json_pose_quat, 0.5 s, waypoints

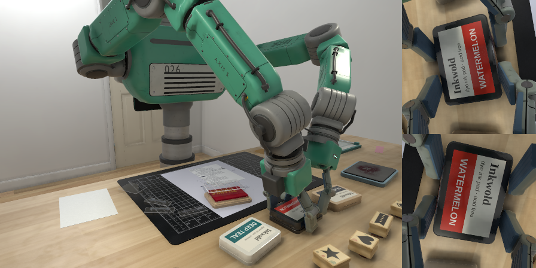R 590 -68 767, -6 34 -94, 100 6 -4, 74. L 585 -23 779, 9 -47 -88, -100 -7 -6, 66. Base. Camera 869 -475 1042, -80 55 -23, 56 83 0
{"right": {"position": [0.590, -0.068, 0.767], "rotation": [0.142, -0.676, -0.716, -0.104], "gripper": 0.074}, "left": {"position": [0.585, -0.023, 0.779], "rotation": [0.143, 0.702, -0.668, 0.198], "gripper": 0.066}, "base": [0.000, 0.000, 0.000]}

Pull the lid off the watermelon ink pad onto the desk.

{"right": {"position": [0.589, -0.070, 0.778], "rotation": [0.127, -0.673, -0.719, -0.116], "gripper": 0.083}, "left": {"position": [0.586, -0.019, 0.795], "rotation": [0.165, 0.707, -0.665, 0.176], "gripper": 0.051}}
